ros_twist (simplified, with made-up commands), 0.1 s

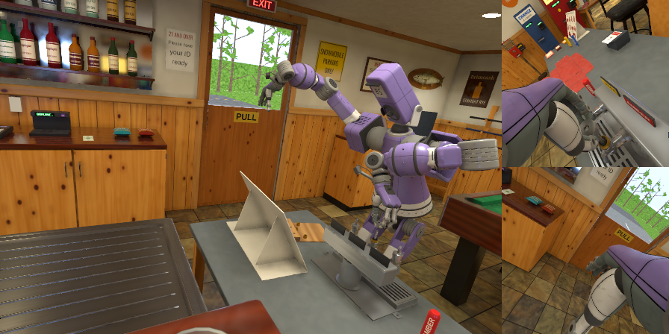R 523 -452 546, 4 -13 -99, -12 -99 12, 96, tips 15 -12 123, 21 106 124, 4 106 125, -12 107 122. L 409 254 243, 4 2 -100, -19 -98 -3, 23, tips 16 -26 124, 25 -64 126, 6 -65 125, -10 -43 56. Base. Camera 1264 805 670, -47 -83 -30, -88 45 12

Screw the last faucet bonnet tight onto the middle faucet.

right_twist: {linear: {x: 0.000, y: 0.000, z: 0.000}, angular: {x: 0.00, y: 0.00, z: 0.00}}
right_gripper: {position: 0.096}
right_thumb: {thumb_x: 0.000, thumb_y: 0.000, thumb_z: 0.000}
right_index: {index_x: 0.000, index_y: 0.000, index_z: 0.000}
right_middle: {middle_x: 0.000, middle_y: 0.000, middle_z: 0.000}
right_ring: {ring_x: 0.000, ring_y: 0.000, ring_z: 0.000}
left_twist: {linear: {x: -0.004, y: -0.001, z: -0.001}, angular: {x: -0.01, y: 0.00, z: 0.03}}
left_gripper: {position: 0.008}
left_thumb: {thumb_x: 0.000, thumb_y: 0.000, thumb_z: 0.000}
left_index: {index_x: 0.000, index_y: 0.000, index_z: 0.000}
left_middle: {middle_x: 0.000, middle_y: 0.000, middle_z: 0.000}
left_ring: {ring_x: 0.000, ring_y: 0.000, ring_z: 0.000}
cmd_vel: {linear: {x: 0.000, y: 0.000}, angular: {z: 0.00}}
